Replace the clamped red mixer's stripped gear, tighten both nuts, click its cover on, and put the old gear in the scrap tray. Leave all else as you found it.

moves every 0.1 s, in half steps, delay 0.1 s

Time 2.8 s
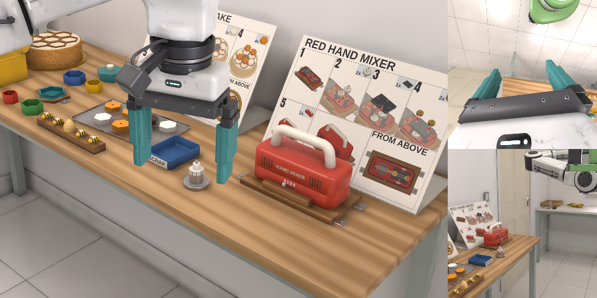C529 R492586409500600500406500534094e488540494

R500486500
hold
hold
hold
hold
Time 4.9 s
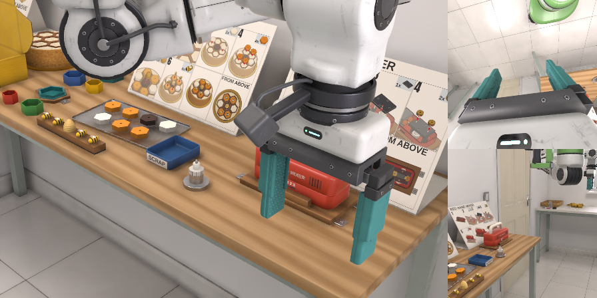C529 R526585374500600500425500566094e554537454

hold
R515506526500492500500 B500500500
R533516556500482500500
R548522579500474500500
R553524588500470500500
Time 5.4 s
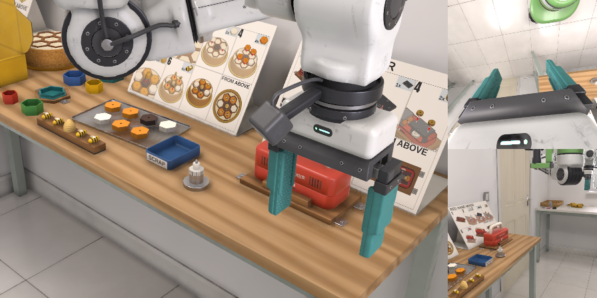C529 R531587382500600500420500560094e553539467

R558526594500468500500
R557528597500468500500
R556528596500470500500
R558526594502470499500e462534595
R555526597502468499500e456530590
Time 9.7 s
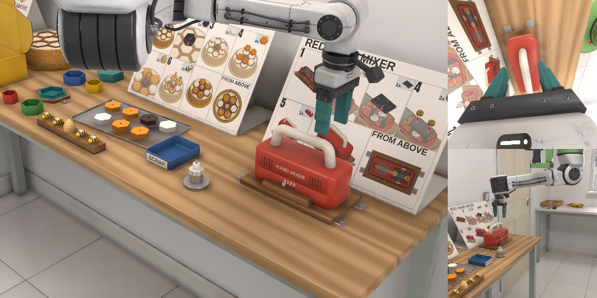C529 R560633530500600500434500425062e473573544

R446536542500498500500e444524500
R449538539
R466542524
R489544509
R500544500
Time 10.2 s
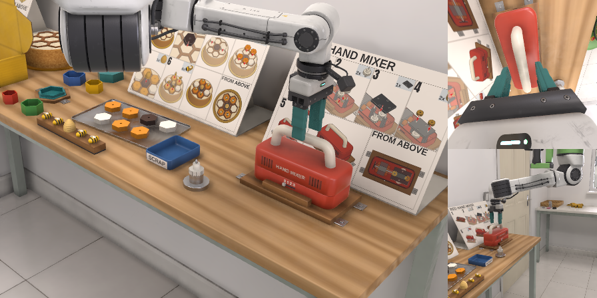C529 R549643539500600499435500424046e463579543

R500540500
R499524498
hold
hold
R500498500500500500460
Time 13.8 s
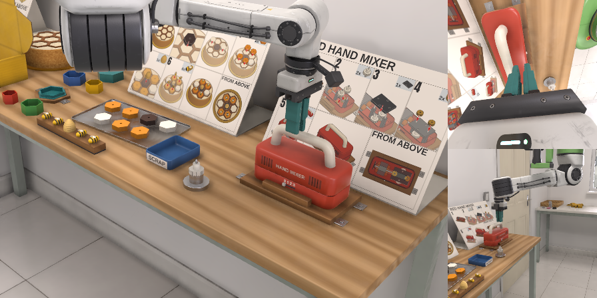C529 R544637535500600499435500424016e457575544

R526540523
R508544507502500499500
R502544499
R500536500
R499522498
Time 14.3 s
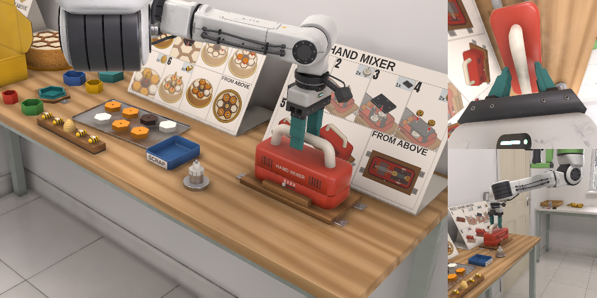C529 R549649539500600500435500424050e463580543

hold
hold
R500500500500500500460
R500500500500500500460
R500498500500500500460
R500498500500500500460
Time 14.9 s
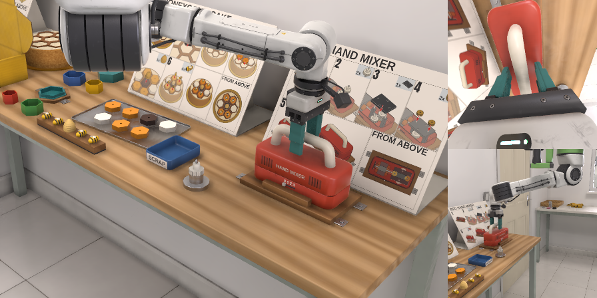C529 R549650539500600500435500424042e463581543

R500498500500500500462
hold
hold
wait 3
R500492500
R500482500e500500500
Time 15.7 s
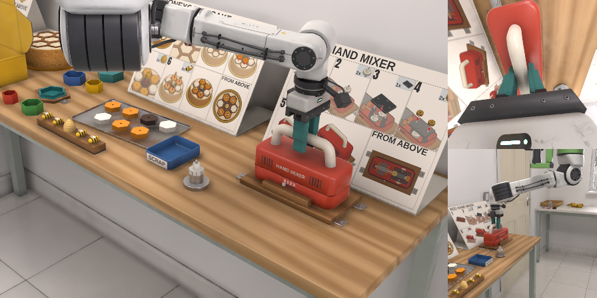C529 R549650539500600500435500424026e463581543

R500466500
R498454497
R485440487
R468438472
R444460454
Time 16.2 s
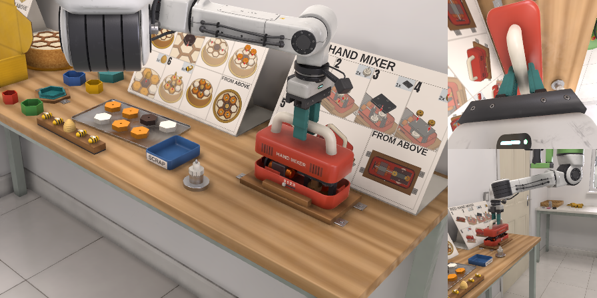C529 R547639537500600500435500424026e459575544

R428486440
R420502433
R420508433
R429532438e438530482
R441556450
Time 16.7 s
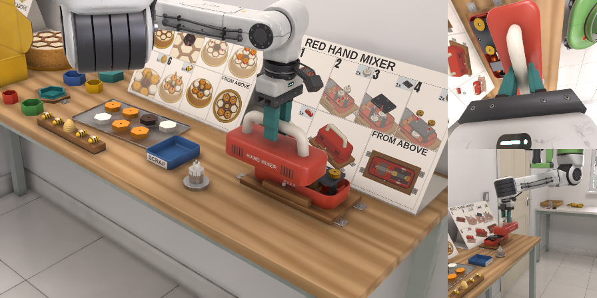C529 R527637521501600500435501424026e442577541

R466580469
R487590487
R498580497
R499562498
R500542500
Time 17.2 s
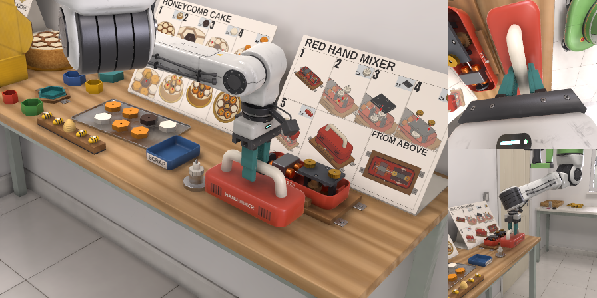C529 R521656516500600499435499424026e438588537

R500530500500500500524
R500516500
hold
hold
hold
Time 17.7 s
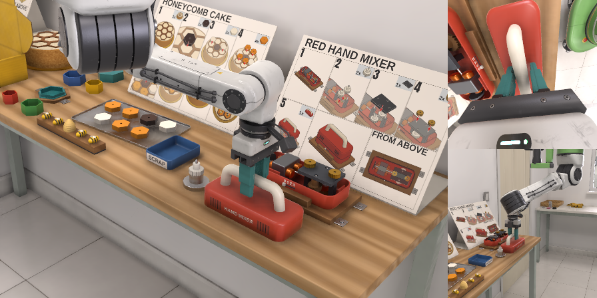C529 R521663516500600499435500424038e439591536

hold
hold
hold
R500484500
R500470500e497490502
R499456498e498484504
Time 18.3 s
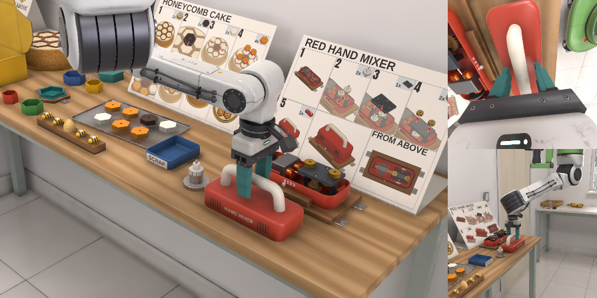C529 R521661516500600500435500424050e438590536

R504450499500500500512
R526450508
R551458516
R572474525
R586488529
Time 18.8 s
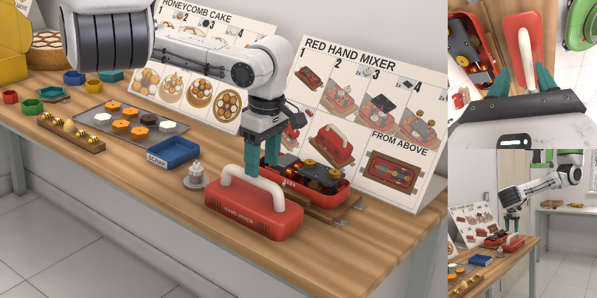C529 R526650517500600500435500424059e443585539

R592494530
R590496531
R586496529
R582496528e574502498
R567498521
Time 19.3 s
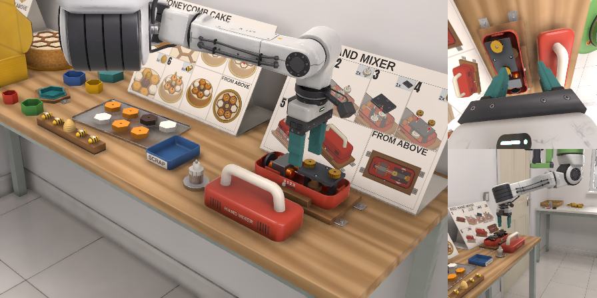C529 R552648526499600499435499424062e470583542

R547498514
R523498507
hold
R501500502
hold
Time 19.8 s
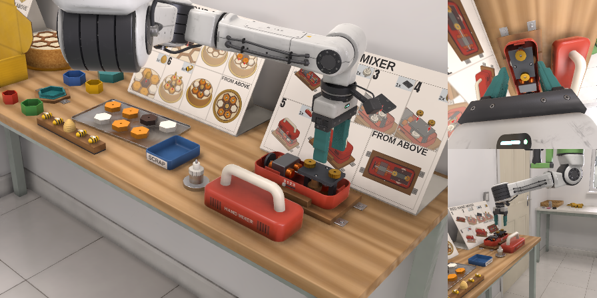C529 R560648529500600500435500424062e476583541

hold
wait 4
R495502504500524500474
R491506507500550500500
R487508510500572500500
R483510511500586500500
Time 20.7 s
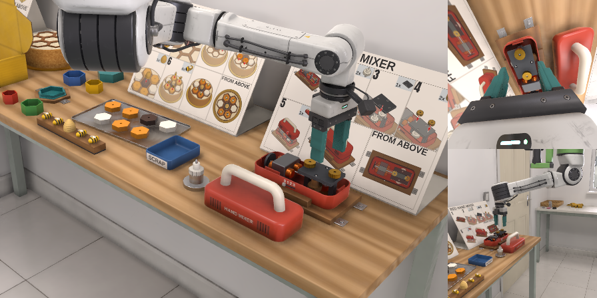C529 R559649530500600500419500442062e474580542

R483510513502592499500
R483512513500594500500
R484512515500596500500e485486504
R484512515500596500500e487492503
R483512513500594500500
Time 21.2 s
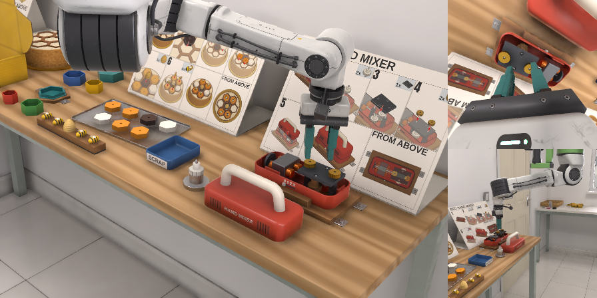C529 R555652534500600500403500523036e471576543

R484512512500594500500
R489514509500590500500
R495518504500586500500
R500518500500578500500
R500516500500570500500
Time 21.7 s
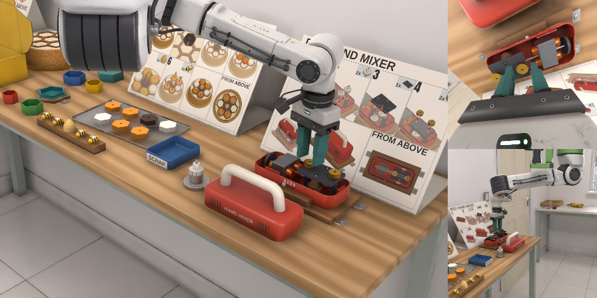C529 R552656536500600500451500587036e470572544

R499512498500556500500
R502508499502540499464
R500504500502522499500
hold
hold
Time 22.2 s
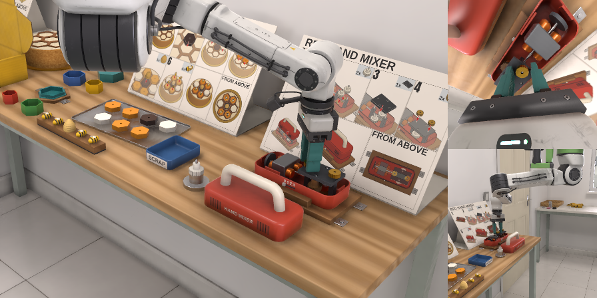C529 R552659536500600500488500599036e471571544

hold
hold
hold
hold
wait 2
R500500500500454500500e496518498
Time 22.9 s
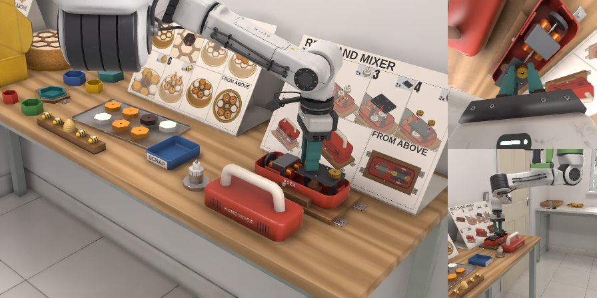C529 R552659536500600500487500599024e471571544

R500500500500408500500
R500500500500390500500
R500500500498388501500
R500500500498388501500e492534493
R500500500500390500500
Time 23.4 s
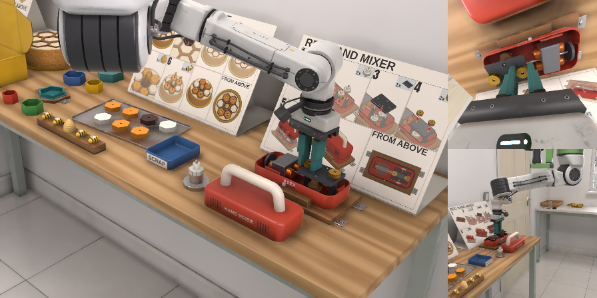C529 R552659536500600500418500557024e469579543

R500500500500390500500
R500500500500388500500
R500500500500388500500e493536491
R500500500500390500500
R500500500500390500500
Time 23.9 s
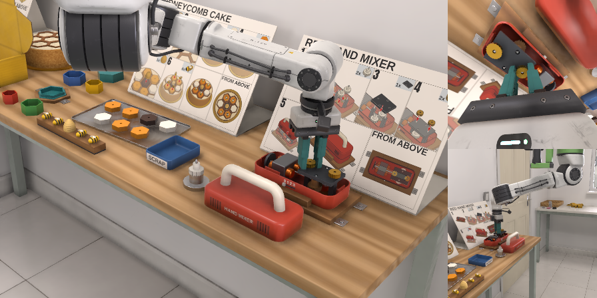C529 R552659536500600500408500460024e467587541

R500500500500388500500e493538488
R498500501500388500500
R500500500500390500500
R500500500500390500500e497540482
R500500500500390500500
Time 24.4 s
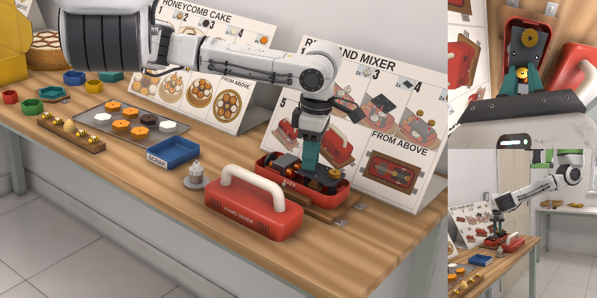C529 R552659536500600500486500401024e466597537

R500500500500388500500
R500500500500388500500
R500500500500390500500e503546475
R500500500500390500500
R500500500500388500500e502522486
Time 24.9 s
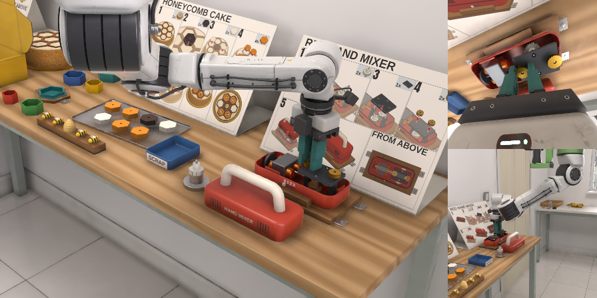C529 R552659536500600500577500436024e467608531

R500500500500388500500e499508496
R500500500500390500500e498500501
R500500500500390500500e497498502
R500500500500390500500e499502498
R500500500500396500510
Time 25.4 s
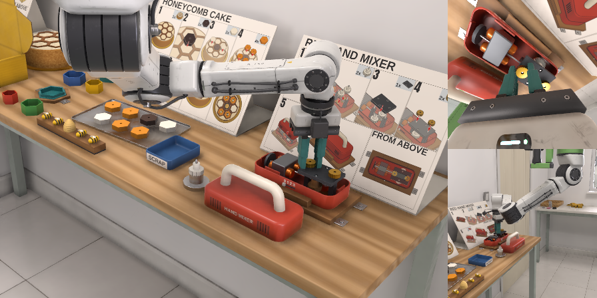C529 R552659536500600500595500532024e467609531

R500500500500434500508
R500500500500476500500
hold
hold
hold
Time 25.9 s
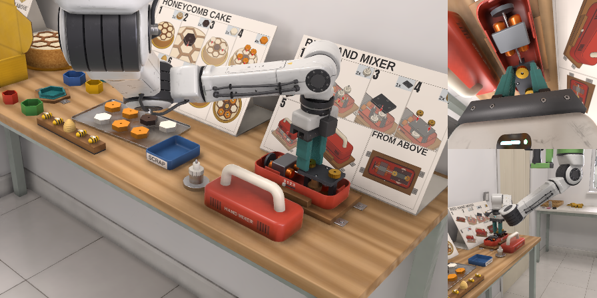C529 R552659536500600500575500566032e467612529

hold
hold
hold
R500498500500544500500
R500498500500590500500
R500498500500610500500
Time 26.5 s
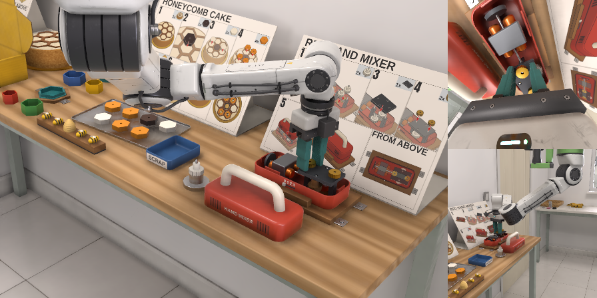C529 R552659536500600500592500539032e467608531

R499500498499610498500
R499498498499610498500
R500498500500610500500
R500498500500612500500
R500500500500612500500
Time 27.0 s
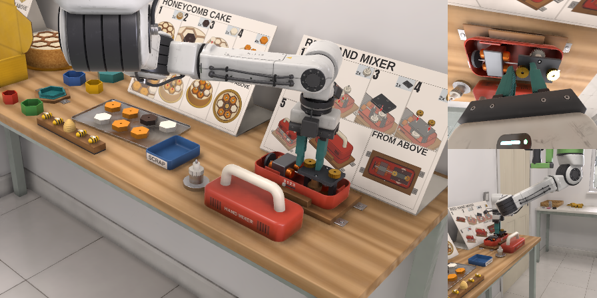C529 R552659536500600500587500451032e466599536

R500500500499610498500
R502498499499610498500e501468512
R500498500500610500500
R500498500500612500500
R500500500500612500500
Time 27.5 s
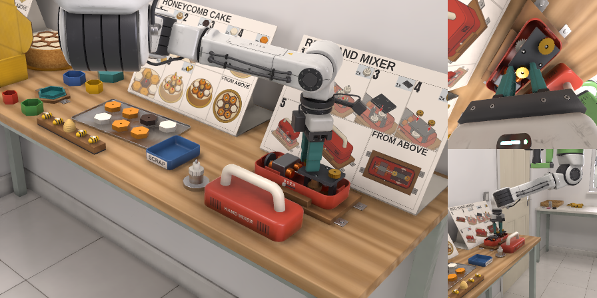C529 R552659536500600500493500400032e468586541

R500500500500610500500
R499500498500610500500
R500498500500610500500e505474506
R500498500500610500500
R500498500500612500500
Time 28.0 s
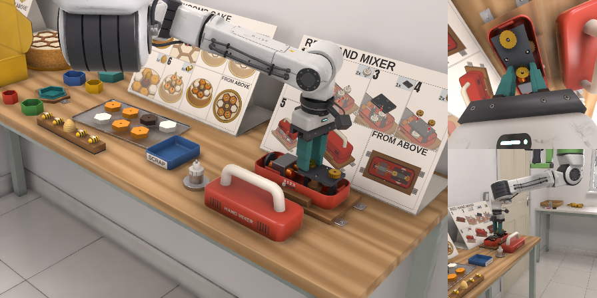C529 R552659536500600500412500453032e469578543

R500498500500612500500
R499500498500610500500
R500500500500610500500e507478502
R500498500500610500500
R500500500500610500500
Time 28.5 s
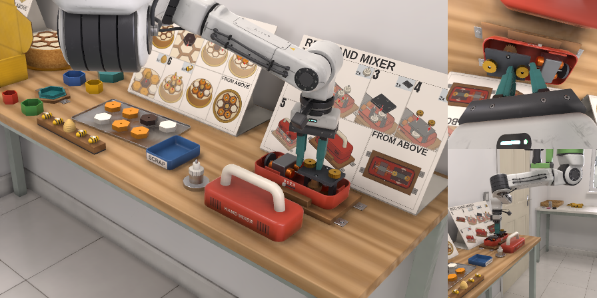C529 R552659536500600500414500551032e472571544

R500500500500612500500
R500498500500612500500e508480501
R500498500500604500500
R500498500500564500500
R499500498500524500500
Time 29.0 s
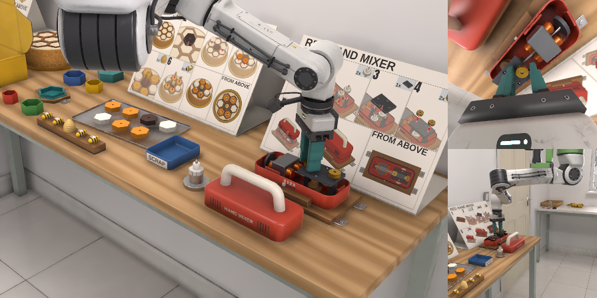C529 R552659536500600500485500599032e474566544

R499500498
R500498500500500500468
hold
hold
R500500500
hold
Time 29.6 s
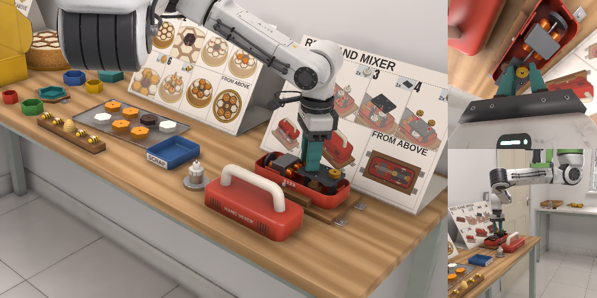C529 R552659536500600500487500599024e474565544

hold
hold
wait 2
R500500500500454500500
R500500500500410500500
R500500500500390500500
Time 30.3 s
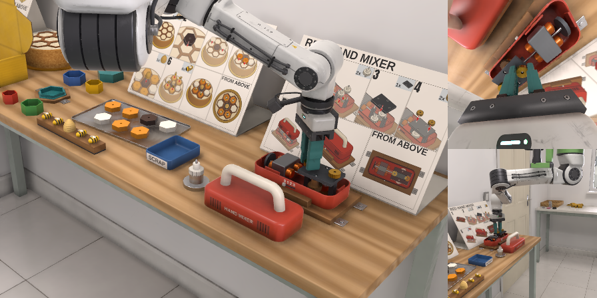C529 R552659536500600500457500590023e473567544

R500500500500390500500e489528499
R500500500500390500500
R500500500500388500500
R500500500500388500500
R500500500500390500500
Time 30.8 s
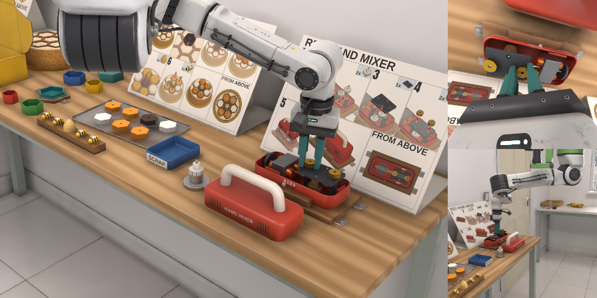C529 R552659536500600500401500510023e471573544

R500500500500390500500e491532495
R500500500500388500500
R500500500500388500500
R500500500499390498500
R500500500499390498500
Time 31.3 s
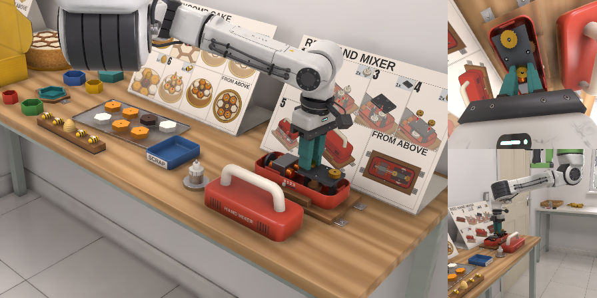C529 R552659536500600500431500427023e469580543

R500500500500388500500
R500500500500388500500e494538489
R500500500500390500500
R500500500500390500500
R500500500500388500500
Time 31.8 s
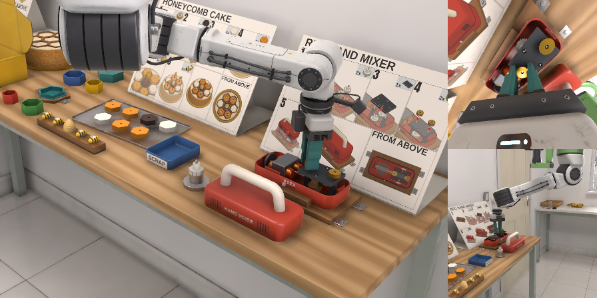C529 R552659536500600500536500407022e467590540

R500500500500388500500
R500500500500390500500e497544482
R500500500500390500500
R500500500500388500500
R500500500500388500500
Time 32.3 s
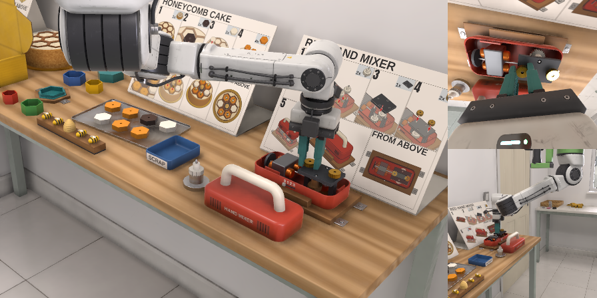C529 R552659536500600500598500482022e466601535

R500500500500390500500
R500500500500390500500
R498500501500396500510
R498500501500434500509
R498500501500476500500
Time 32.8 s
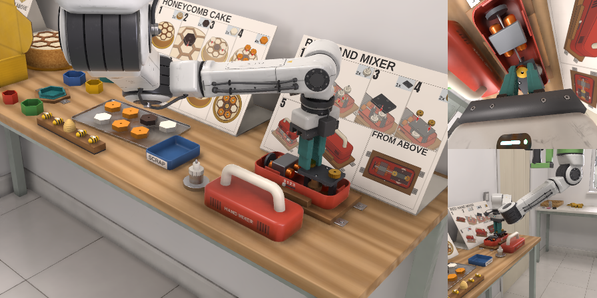C529 R552659536500600500576500565026e467610530

hold
hold
hold
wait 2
R502500499500544500500
R502500499500590500500
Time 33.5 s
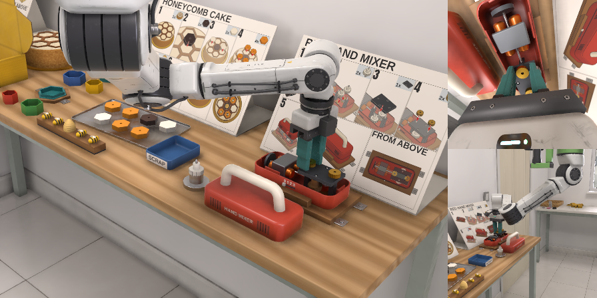C529 R552659536500600500582500557031e467609531

R500498500500610500500
R499498498499610498500
R499498498499610498500
R500500500500612500500e498466517
R500500500500612500500
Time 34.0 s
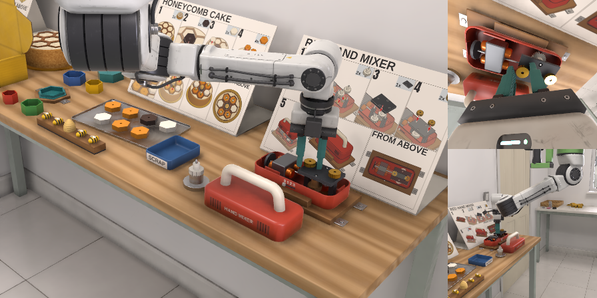C529 R552659536500600500592500460031e466598537

R500498500500610500500
R500498500499610498500
R500500500499610498500
R500498500500610500500
R502498499500612500500
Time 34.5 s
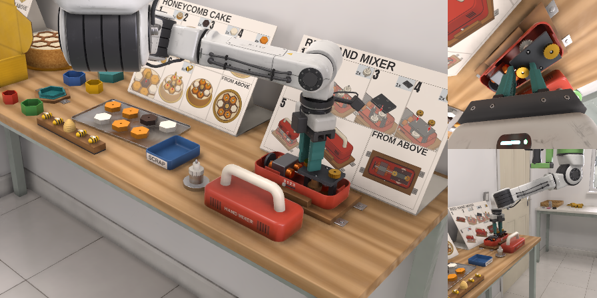C529 R552659536500600500514500401031e467587541

R500500500500612500500
R498500501500610500500e501472507
R500498500499610498500
R502498499499610498500
R500498500500610500500
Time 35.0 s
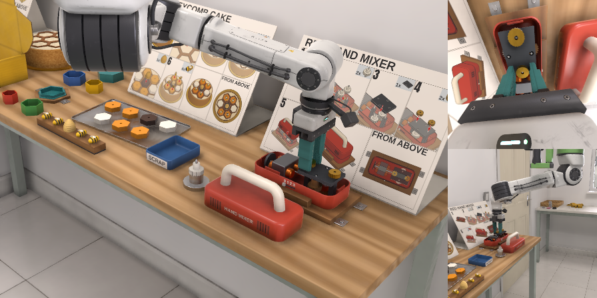C529 R552659536500600500423500436031e469579543

R499500498500612500500
R499500498500612500500e505476504
R500498500500610500500
R500498500500610500500
R500498500500610500500
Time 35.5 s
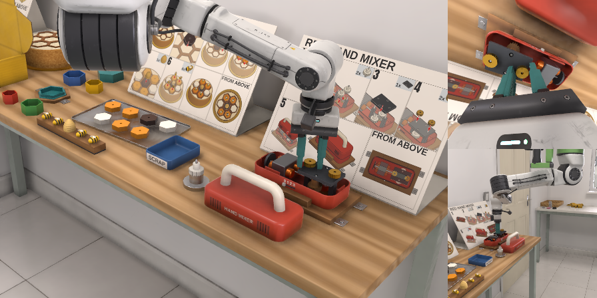C529 R552659536500600500405500532031e471571544

R499500498500612500500
R500500500502612499500e508484501
R500500500500610500500
R500498500500602500500
R500498500500566500500
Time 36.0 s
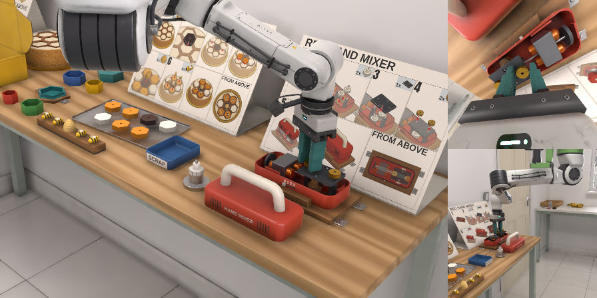C529 R552659536500600500476500597031e474566544

hold
R500500500500504500500
R500498500500500500469
hold
hold
hold
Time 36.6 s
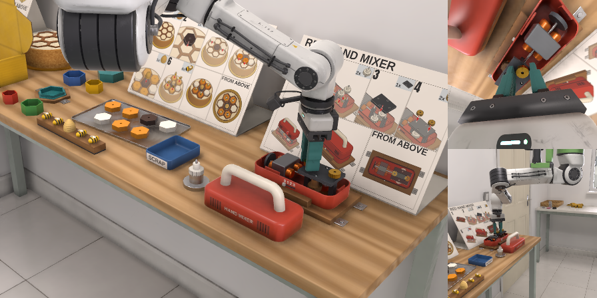C529 R552659536500600500487500599028e474565544

hold
hold
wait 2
R500500500500454500500
R500500500500410500500
R500500500500392500500e492526499
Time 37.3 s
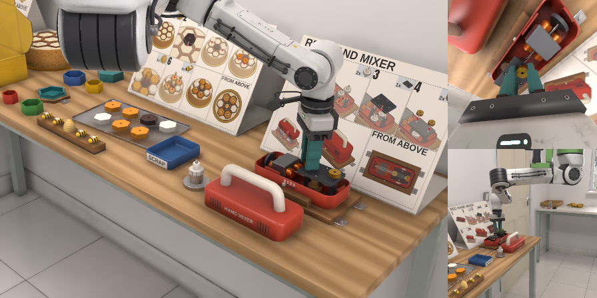C529 R552659536500600500466500594023e473566544

R500500500500390500500
R500500500500388500500
R500500500500388500500
R500500500500388500500
R500500500500390500500e492530496
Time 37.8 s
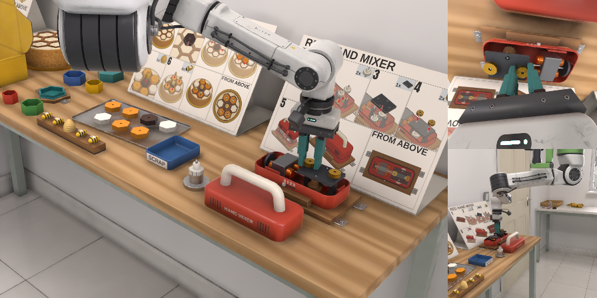C529 R552659536500600500402500520023e471573544

R500500500500390500500
R500500500500388500500
R500500500500388500500
R500500500500390500500
R500500500500390500500e491536492
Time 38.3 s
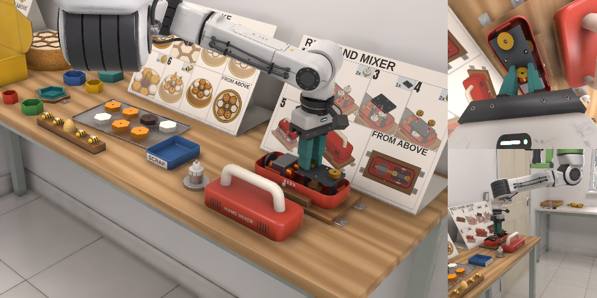C529 R552659536500600500431500427023e469580543

R500500500500388500500
R500500500499388498500
R500500500499390498500
R500500500500390500500
R500500500498388501500
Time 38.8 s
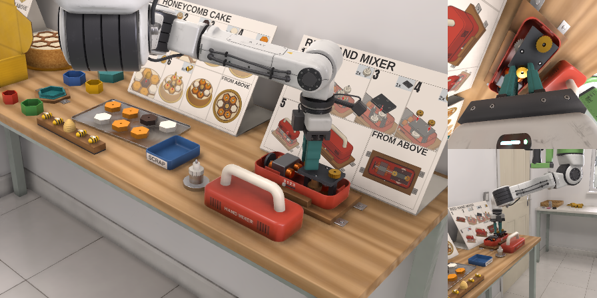C529 R552658536500600500526500403023e467589540

R500500500500388500500e493542485
R500500500500390500500
R500500500500390500500
R500500500500388500500
R500500500500388500500
